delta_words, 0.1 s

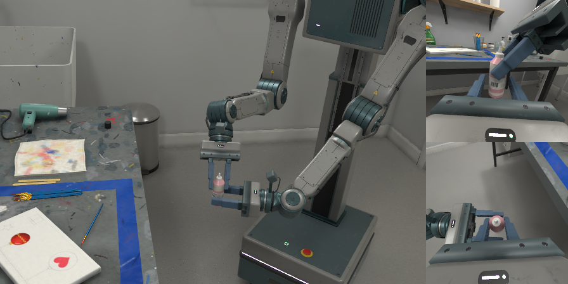R 67 724 1073, 1 77 -64, -100 0 -1, 31. L 64 757 1074, -100 0 10, 10 0 100, 52. Camera 1525, 3 48 88, 100 -7 0

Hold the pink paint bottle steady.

R right 0 close 9 L left 4 away 1 tipaway 0
